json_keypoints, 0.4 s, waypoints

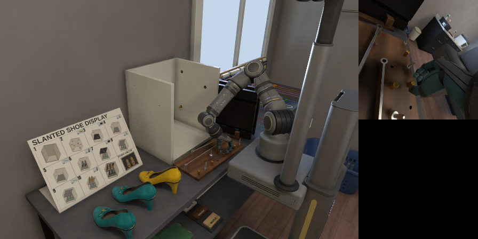R 291 13 51, -1 0 -100, -71 -70 1, 22, tips 12 22 104, 20 57 105, 5 57 105. Base. Camera -232 986 773, 58 -68 -45, -76 -65 2
{"arm": {"points": [291.8, 13.5, 171.3, 306.1, 27.9, 51.2, 276.0, -1.6, 51.5], "thumb": [12.3, 22.0, 104.5], "index": [20.0, 56.8, 105.2], "middle": [5.4, 56.7, 105.4]}, "base": [0.0, 0.0, 0.000]}

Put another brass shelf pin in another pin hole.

{"arm": {"points": [291.9, 13.2, 157.7, 306.5, 27.5, 37.6, 276.4, -1.9, 37.8], "thumb": [12.4, 22.1, 104.5], "index": [20.0, 57.0, 105.2]}, "base": [0.0, 0.1, 0.001]}
